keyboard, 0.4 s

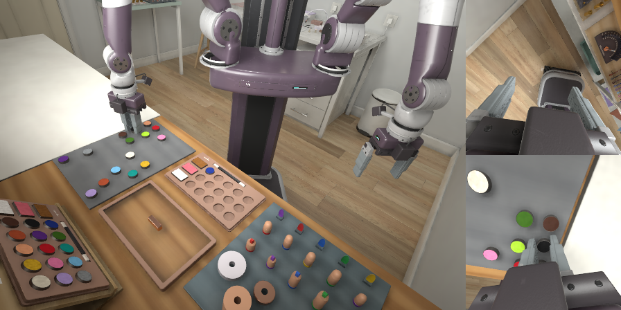R -287 499 689, 1 100 0, -94 0 33, 24. L 415 440 481, 0 100 0, -100 0 -2, 94. Base. Camera 1265, 5 65 76, 100 -8 0

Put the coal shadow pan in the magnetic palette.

R> d14 r24 s11 q3 x24
